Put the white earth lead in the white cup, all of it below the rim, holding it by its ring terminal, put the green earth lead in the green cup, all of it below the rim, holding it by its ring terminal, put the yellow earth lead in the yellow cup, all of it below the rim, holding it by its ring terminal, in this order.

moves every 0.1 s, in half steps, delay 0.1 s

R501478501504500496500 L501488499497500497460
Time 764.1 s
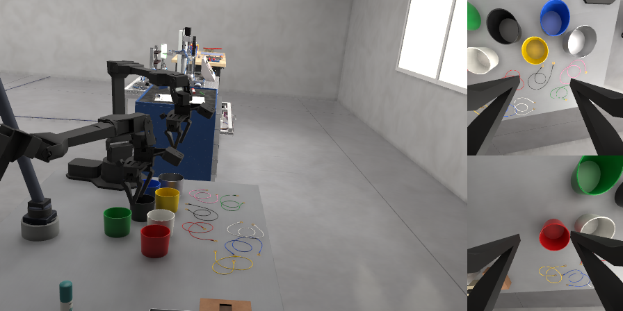C517 R449620527499600498510502600066 L465603601499600501511499599066

R505474490504502496500 L513496496497496497460
R510468469504506496500 L532508490497488497460
R517460439506512495500 L562526485497476497500
R529446409509518495500 L589542479496462496500
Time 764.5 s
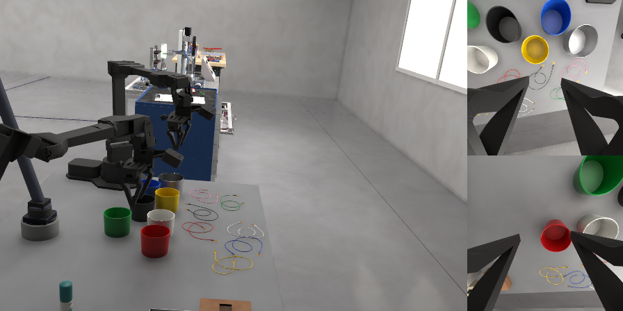C517 R449621526498600497510503599066 L467604601498600502509498600037

R539440385509524492500 L609554478495450494500
R542444373509526492500 L622560474495442494500
R540446368509528492500 L626562470496438493500
R536448366510528491500 L628562469496436493500
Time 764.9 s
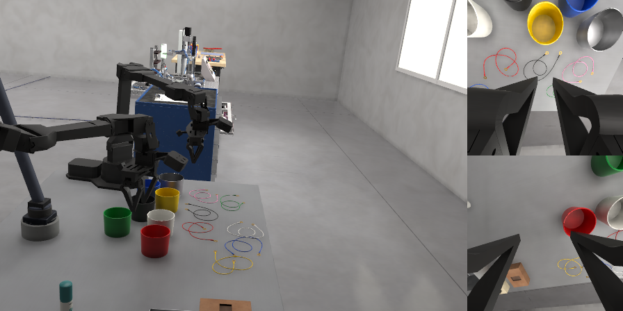C517 R454617509499600499522501597066 L482615597498600501482499598020

R533450363509528489500 L625564468496436493500
R533450360509530489500 L623570470496438493500
R531452361508530488500 L619574471495442494500
R533452363508532488500 L616578474495448494500
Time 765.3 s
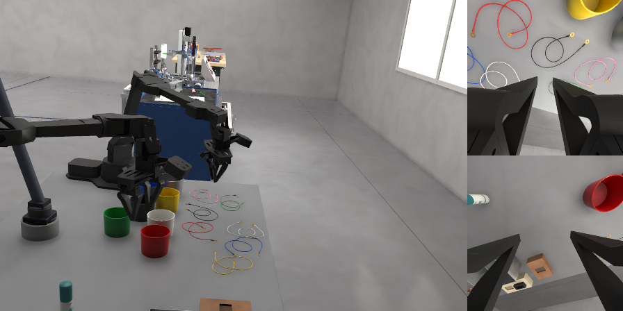C517 R459612488502600502537498593066 L500628593499600501449499586020

R533452366508534488500 L606572475495456494500
R532452371506534489500 L596560478496466493500
R527454384506532489500 L577542481496478493500
R521458401505528490500 L559524488
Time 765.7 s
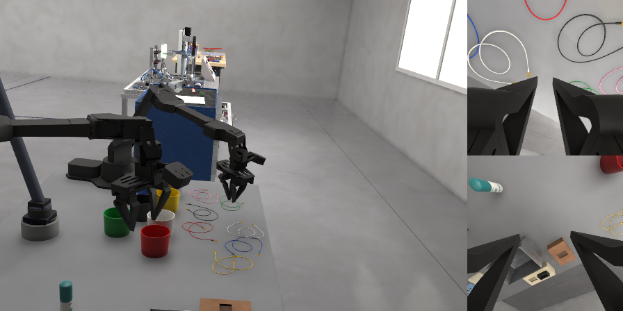C517 R465608468506600503554494584066 L515642590499600500431499572020

R513462421503522492500 L541508492497494494500
R509468444502516493500
R505474463
hold
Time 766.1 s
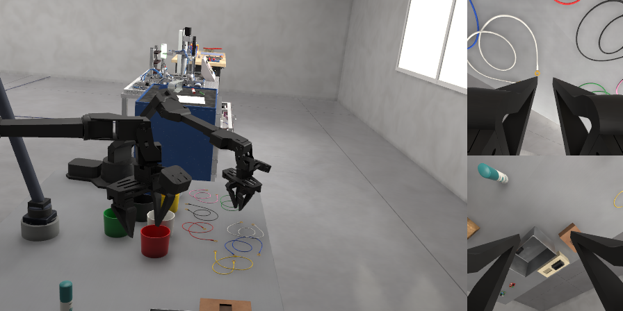C517 R468605456508600503563492577066 L519647589500600501429499570020

R499478487
hold
hold
hold
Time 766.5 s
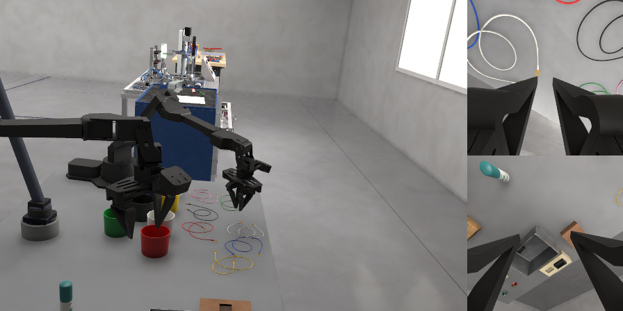C517 R468604455508600503564493576066 L519647589500600501429499570020

R499480496 L513482496
L513492488
L513506478
L514516474496500493500
L513520472
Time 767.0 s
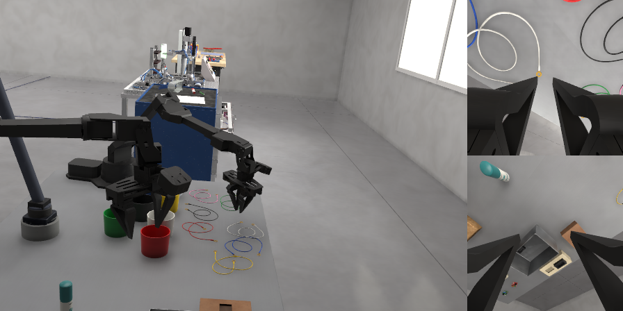C517 R468604455508600503564493576066 L520649588499600501428499569020

L511518474
L510516481
L506514486497500497500
L503512492499500499500
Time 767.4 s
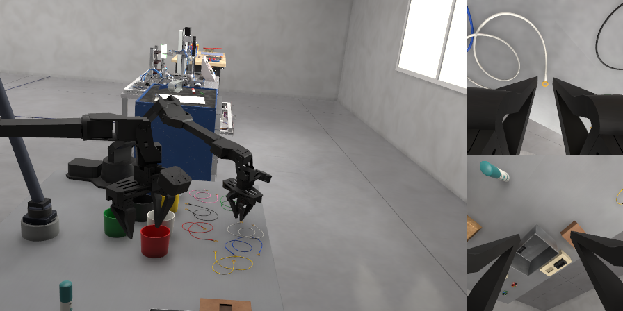C517 R468604455508600503564493576066 L521655585501600500428500570020

L500506494
hold
hold
hold
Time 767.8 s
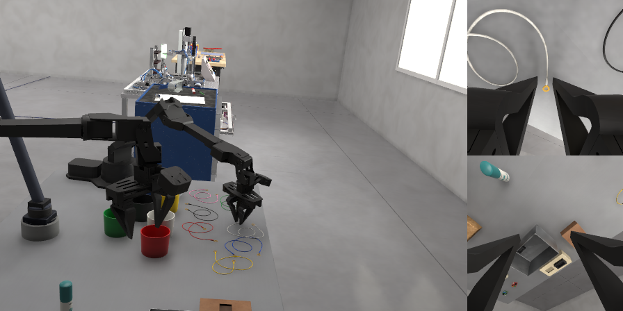C517 R468604455508600503564493576066 L521658585500600500428500570019

hold
L500490494499500499480
hold
hold
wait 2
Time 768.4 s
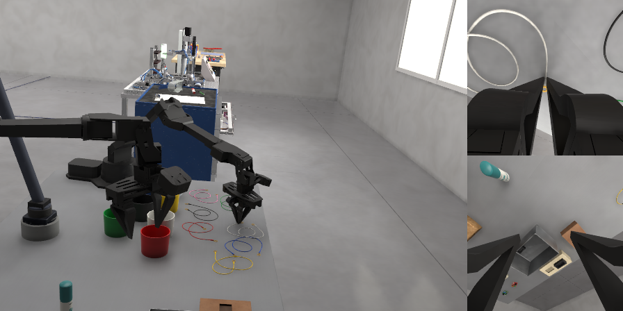C517 R468604455508600503564493576066 L521658585500600500428500570003

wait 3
L505466490496500496500
L508440488495500491500
L505418490491502487500
L505390490487504479500
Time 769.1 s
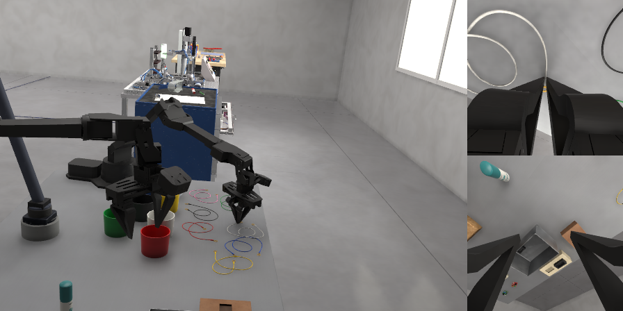C517 R468604455508600503564493576066 L520657586499600501428499570002

L505358488482508471500
L504342486479512465500
L505328482478514461500
L505320479475514458500
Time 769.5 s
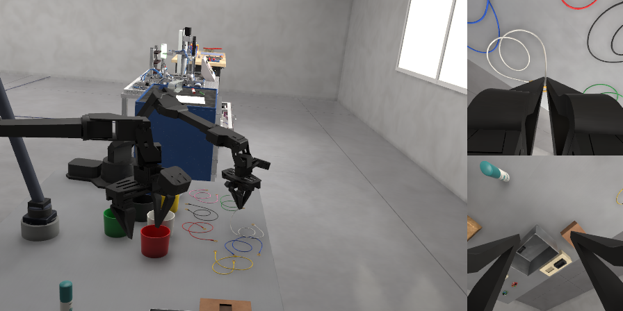C517 R468604455508600503564493576066 L521642585511599493431512572002

L508312479476514455500
L510308478474514453500
L510306478474514453500
L508308479474514453500
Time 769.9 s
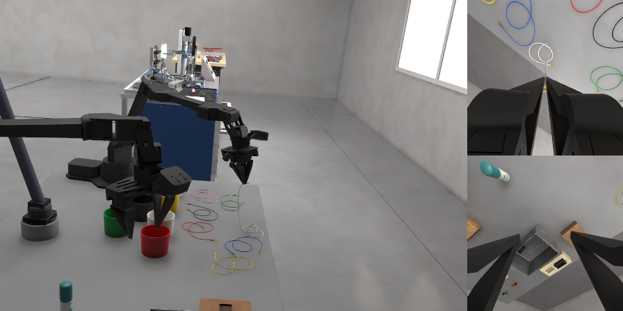C517 R468604455508600503564493576066 L523619582530594481441533574002

L507306478474514453500
L508302476476512452500
L506302476476512452500
L500302476476512452500
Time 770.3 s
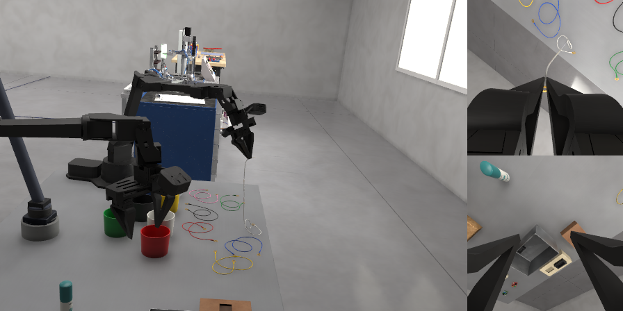C517 R468604455508600503564493576066 L525597579546584470454551573002

L497302481474512450500
L492300488474512450500
L489300494476510449500
L485300498477508451500
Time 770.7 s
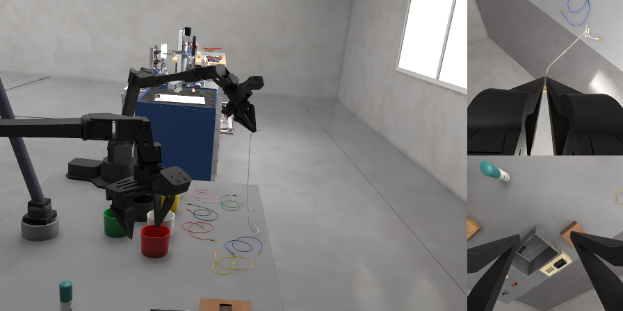C517 R468604455508600503564493576066 L526574577560569460470566569002

L482300500477508451500
L479302503477508451500
L483314502478508452500
L486326499480506454500
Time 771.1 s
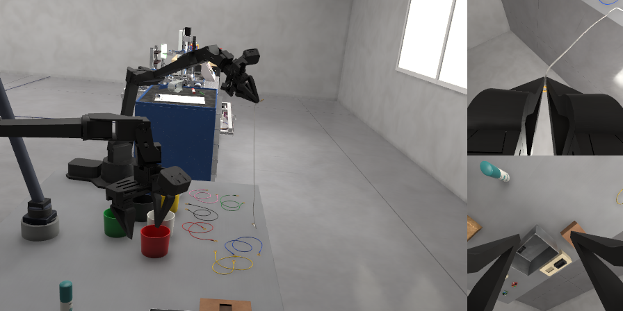C517 R468604455508600503564493576066 L526552576571552452488576564002

L483330496481506455500
L479340495482506457500
L471356494487508461500
L459370494489510464500
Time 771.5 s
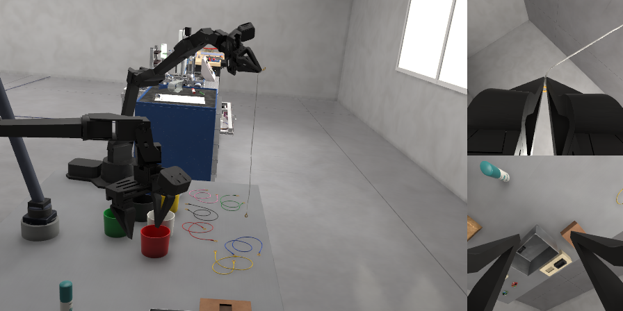C517 R468604455508600503564493576066 L525530575578532446506581558002

L444390497493510471500
L428412495497512479500
L417436491502514485500
L403442493505518488500
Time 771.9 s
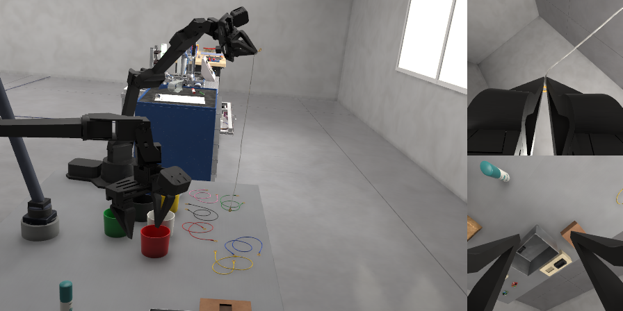C517 R468604455508600503564493576066 L520519573578523442518581556002

L391450493506520489500
L389464487507520493500
L381472481509524495500
L374474476510526496500
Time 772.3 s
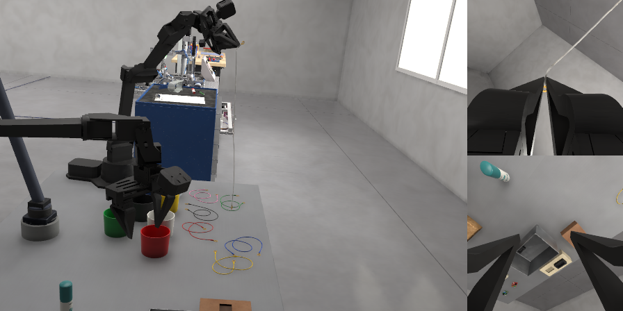C517 R468604455508600503564493576066 L506515570573524436526577558002

L371476476512528495500
L372478475512528495500
L376480479510528493500
L382480482509528492500
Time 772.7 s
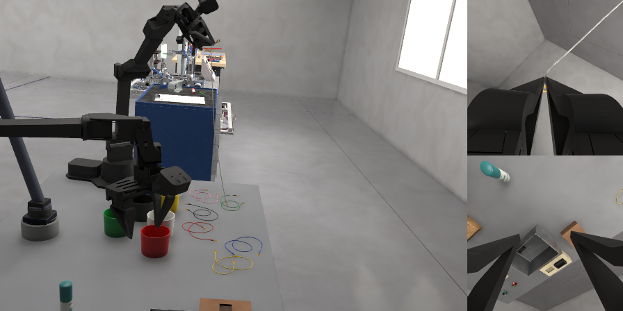C517 R468604455508600503564493576066 L489515564563529428535572560002

L391474490506526492500
L400466493505524490500
L410466495502522493500
L418466498500518494500
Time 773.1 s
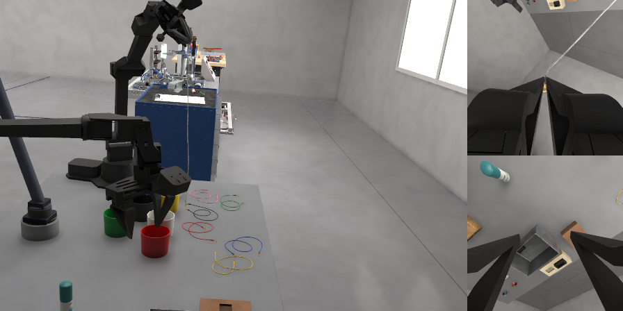C517 R468604455508600503564493576066 L474515559553533422544568559002

L429464505496514496500
L439462509496512496500
L453464513495510497500
L464466514
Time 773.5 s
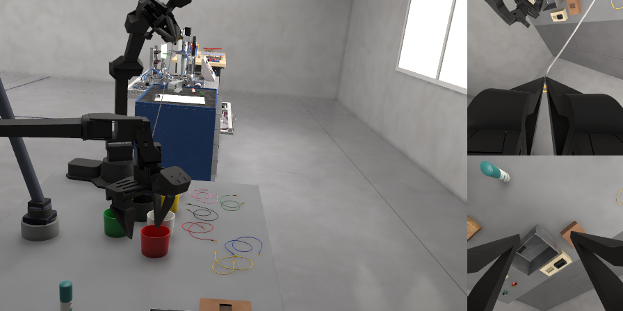C517 R468604455508600503564493576066 L465515557547535419548566557002

hold
L478466514
L482468516493502495500
L485468516
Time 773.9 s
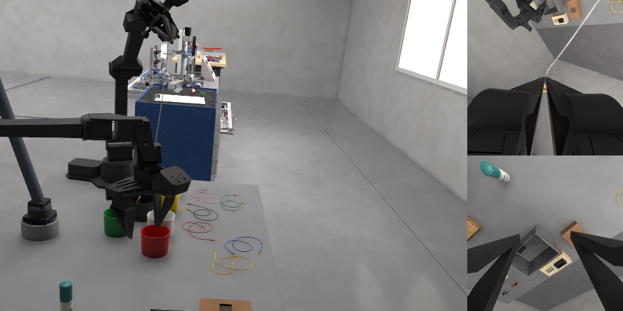C517 R468604455508600503564493576066 L463515556545536418549566556002

hold
hold
hold
hold
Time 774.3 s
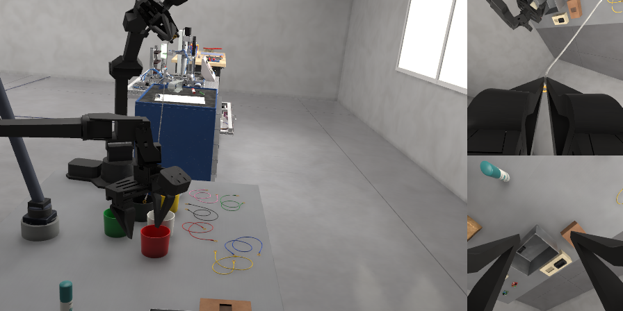C517 R468604455508600503564493576066 L463514556545536418549566556002

hold
hold
hold
hold
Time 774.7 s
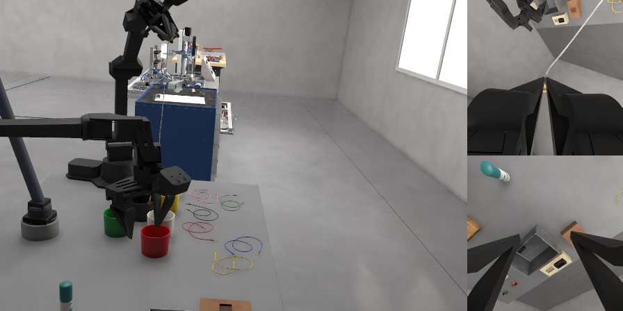C517 R468604455508600503564493576066 L463514557545536418549566556002

hold
hold
hold
hold
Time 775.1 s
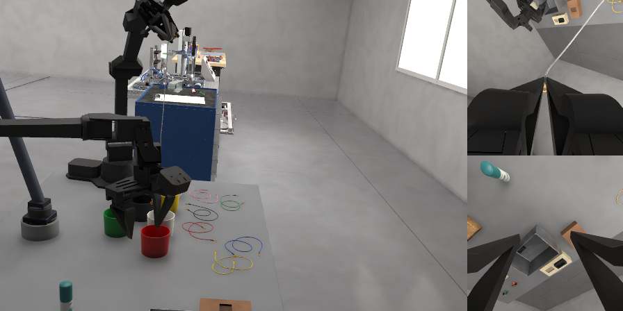C517 R468604455508600503564493576066 L463514557545536418549566556002

hold
hold
hold
hold
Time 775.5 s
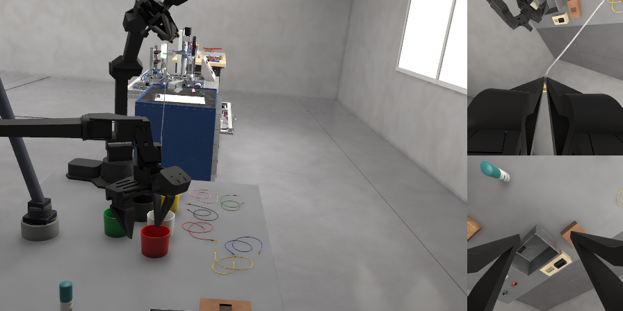C517 R468604455508600503564493576066 L463514557545536418549566556002

hold
hold
hold
hold
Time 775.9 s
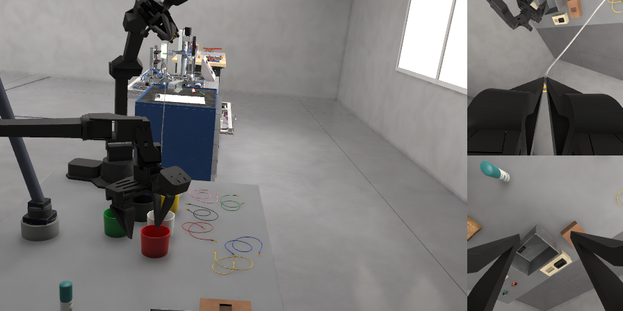C517 R468604455508600503564493576066 L463514557545536418549566556002

hold
hold
hold
hold
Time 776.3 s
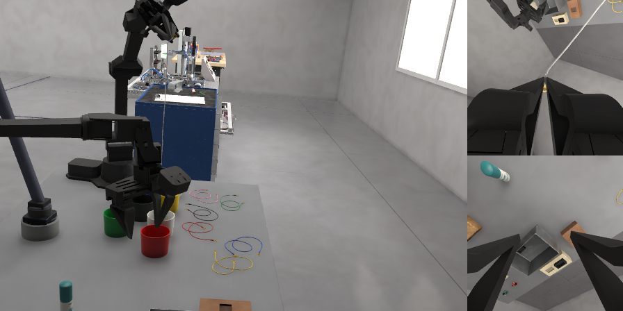C517 R468604455508600503564493576066 L463514557545536418549566556002

hold
hold
hold
hold
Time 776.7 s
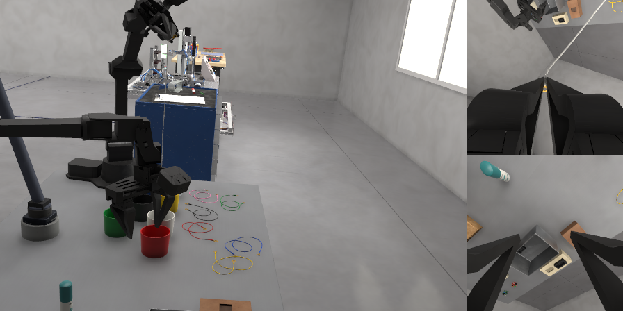C517 R468604455508600503564493576066 L463514557545536418549566556002

hold
hold
hold
hold
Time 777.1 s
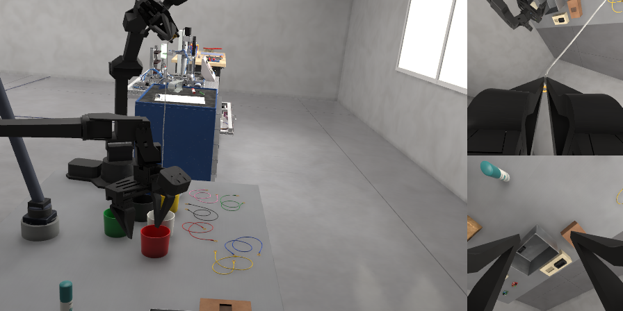C517 R468604455508600503564493576066 L462514557545536418549566556002

hold
L497498511500500500500
L502524509505498503500
L503546503512500505500
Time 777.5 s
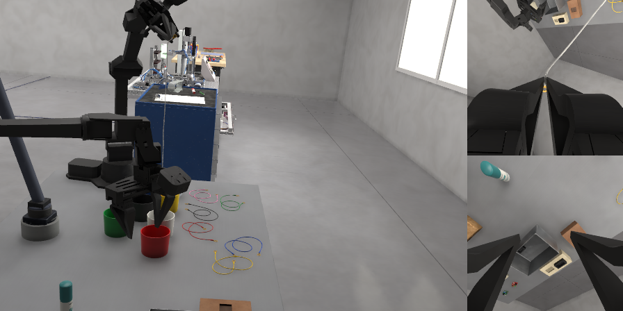C517 R468604455508600503564493576066 L463515556545536418549566557002

L499552499514500506500
L490546495514502506500
L482542492512504505500
L475540490511506506500
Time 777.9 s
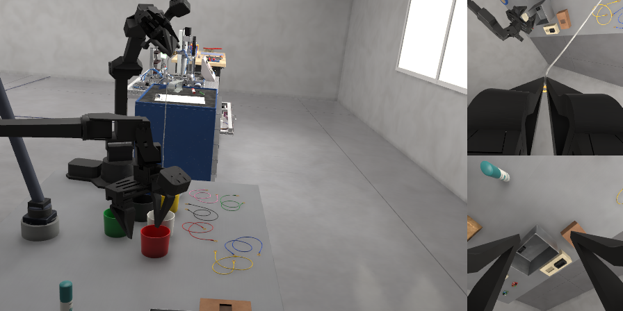C517 R468604455508600503564493576066 L463526554543546422546563563002

L474542489511508506500
L479536495510506505500
L484530501510504505500
L495522510507500502500
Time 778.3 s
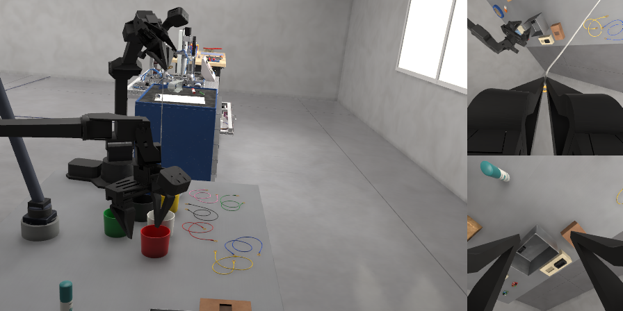C517 R468604455508600503564493576066 L461534551539554425545559566002

L503516516505498503500
L507512520504496502500
L511506525503494500500
L511506528503494500500
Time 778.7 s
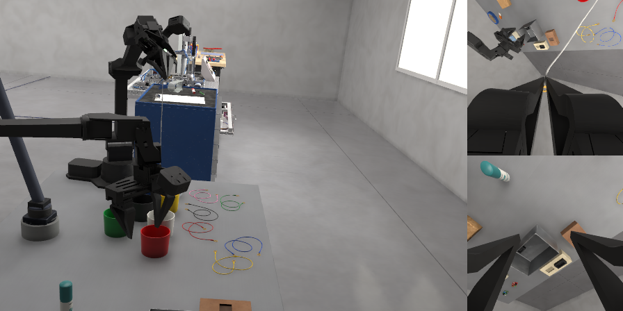C517 R468604455508600503564493576066 L462540551537559429543557570002

L509506525501496501500
L503512516503498503500
L498520504505500503500
L495522497505502503500
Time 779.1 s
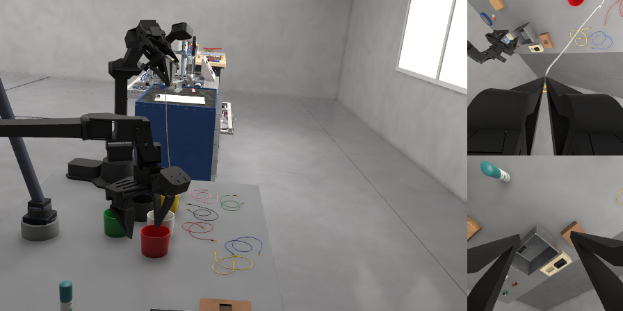C517 R468604455508600503564493576066 L464545553537563432541555573002

L495524491505502503500
L496526487507502502500
L498524486505502503500
L502518487505500503500
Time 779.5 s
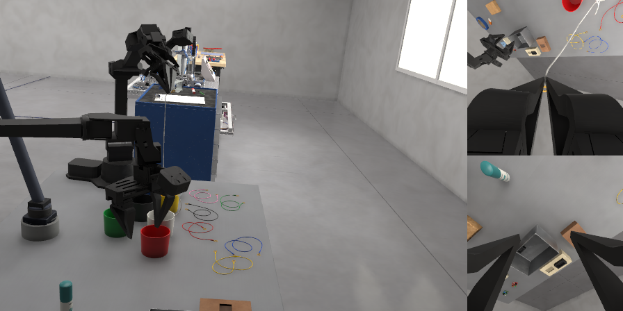C517 R468604455508600503564493576066 L464550551536566434540553575002

L509514492
L513508494503498500500
L517502498501496501500
L523512501504496502500
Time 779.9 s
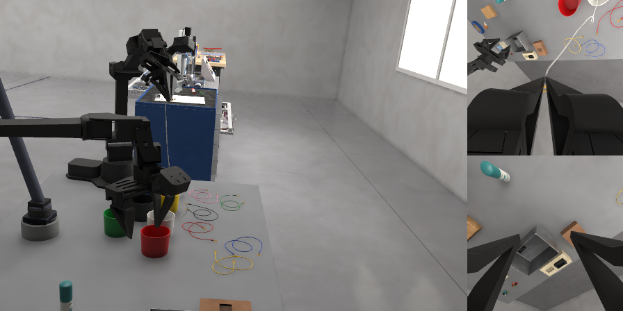C517 R468604455508600503564493576066 L465555550534570437539550577002

L522518504505494503500
L521518508505494503500
L518520511505496503500
L518522514505494503500
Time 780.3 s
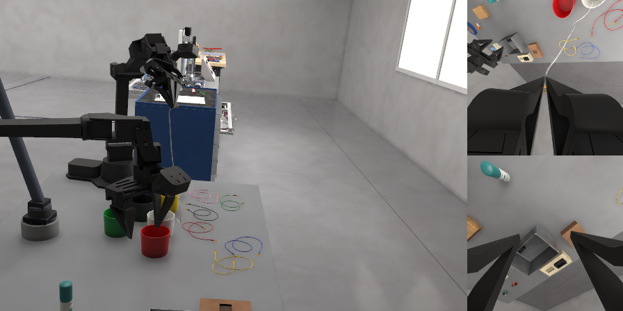C517 R468604455508600503564493576066 L467559549534573441536548580002

L519524515505494503500
L516520518505494503500
L513514521505496503500
L509510525504496502500
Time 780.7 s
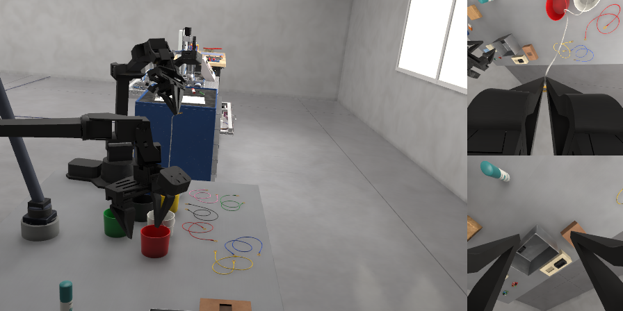C517 R468604455508600503564493576066 L470564551533577445533545583002

L506510527504496502500
L501510528504496502500
L497506527501496501500
L490506525503498503500
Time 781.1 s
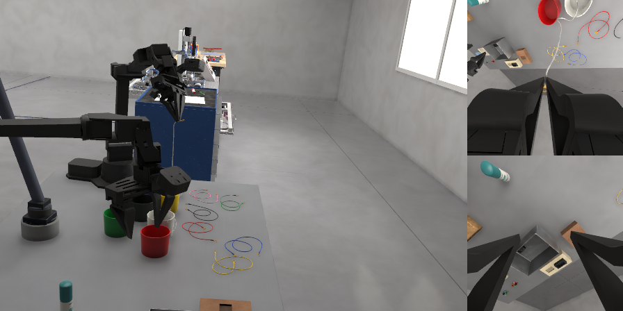C517 R468604455508600503564493576066 L471569553531580449531542585002

L485510522503500503500
L481512517504502502500
L478516514505502503500
L478528506507504505500
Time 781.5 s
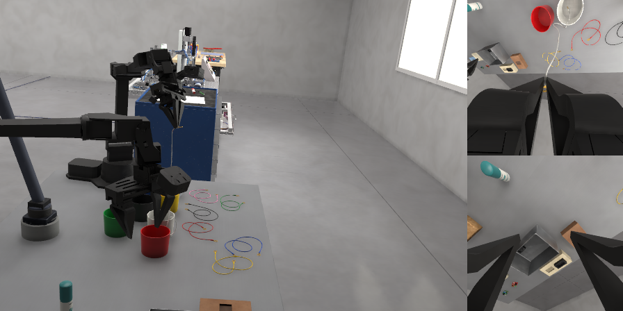C517 R468604455508600503564493576066 L469575556529584453529539588002

L479538497511504506500
L481544493511504506500
L484548488512504508500
L488548484512504508500
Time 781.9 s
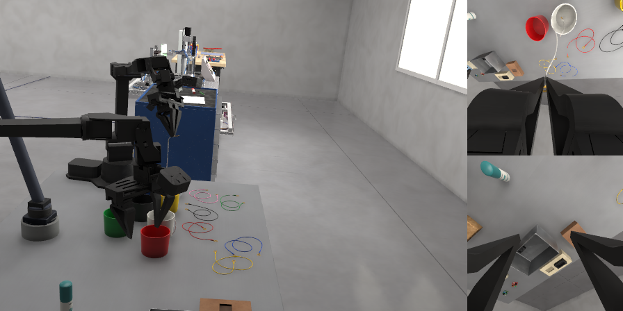C517 R468604455508600503564493576066 L467582555525587458529534589002

L492544483511504506500
L494552487514502506500
L493558493515502508500
L492566497518502511500
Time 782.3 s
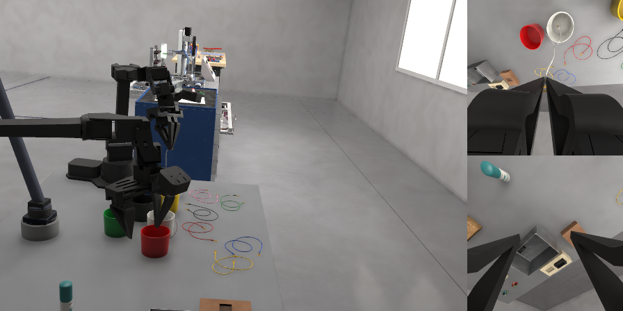C517 R468604455508600503564493576066 L466591553521591465529528591002

L490570501518502511500
L490568501518502511500
L490568501518502511500
L490568501519502510500
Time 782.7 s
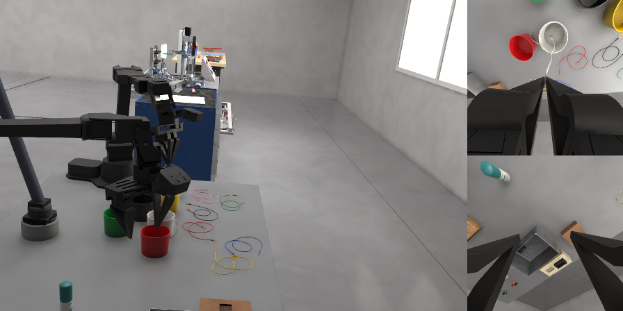C517 R468604455508600503564493576066 L466603553514596475528520594002

L487568501519502510500
L487566501518502508500
L486564502516502509500
L486564502516502509500
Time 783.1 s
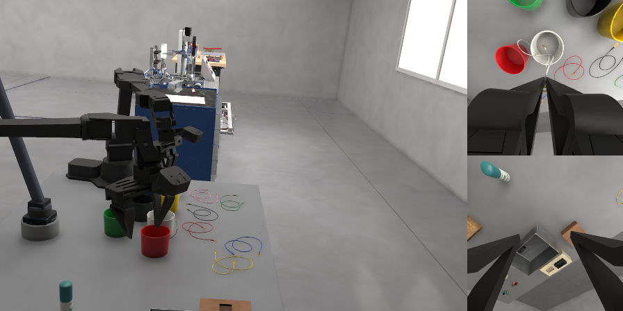C517 R468604455508600503564493576066 L464615554509599486528512595002

L484566503516502509500
L484566501512502508500
L483566499507504505500
L486566499
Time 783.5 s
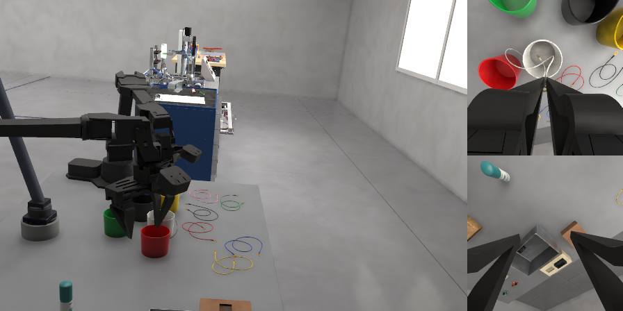C517 R468604455508600503564493576066 L463626554503600495528504596002

L489568499
L492566500499502499500
L496566498
L497564497
